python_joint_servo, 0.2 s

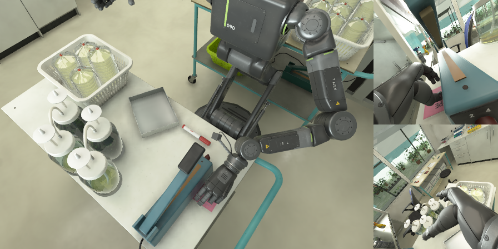R joints 106 60 -56 136 -120 110 -25, 424 -245 1290, 82 41 -39, 37 -91 -16, 96, tips 15 -12 123, 21 106 124, 4 106 125, -13 107 122, -28 104 102. L joints 40 46 -55 97 3 -41 73, 601 225 861, 47 -15 -87, -88 -7 -46, 28, tips 15 -25 124, 23 -68 125, 6 -68 125, -10 -40 66, -21 -39 60. Torso joints 301. Camera 800 324 1675, -40 -33 -85, -62 78 -1
right.servo_j([1.846, 1.047, -0.975, 2.373, -2.103, 1.914, -0.443])
right.gripper.move(0.096)
right.move_thumb(0.015, -0.012, 0.123)
right.move_index(0.021, 0.106, 0.124)
right.move_middle(0.004, 0.106, 0.125)
right.move_ring(-0.013, 0.107, 0.122)
right.move_little(-0.028, 0.104, 0.102)
left.servo_j([0.704, 0.802, -0.952, 1.697, 0.052, -0.721, 1.269])
left.gripper.move(0.028)
left.move_thumb(0.015, -0.025, 0.124)
left.move_index(0.023, -0.068, 0.125)
left.move_middle(0.006, -0.068, 0.125)
left.move_ring(-0.010, -0.040, 0.066)
left.move_little(-0.021, -0.039, 0.060)
torso.move(0.301)

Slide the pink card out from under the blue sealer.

left.servo_j([0.693, 0.857, -0.939, 1.684, 0.085, -0.661, 1.261])
left.gripper.move(0.029)
left.move_thumb(0.014, -0.024, 0.125)
left.move_index(0.024, -0.069, 0.126)
left.move_middle(0.006, -0.069, 0.125)
left.move_ring(-0.010, -0.040, 0.065)
